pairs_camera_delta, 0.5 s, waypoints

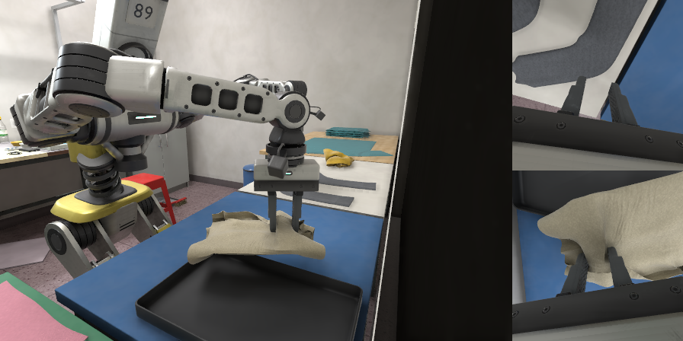R 52 101 500, 0 97 26, -100 0 1, 30. L 124 -54 905, 0 97 26, -35 24 -91, 35. Base. Camera 319, 0 -97 -26

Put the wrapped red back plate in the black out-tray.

R: position x=-4 y=+38 z=-97 rotation rx=-0.1 ry=+24.5 rz=+6.6 grip=-10 | L: position x=+0 y=+0 z=+0 | base forward=+0 left=+0 turn_left=+0.0
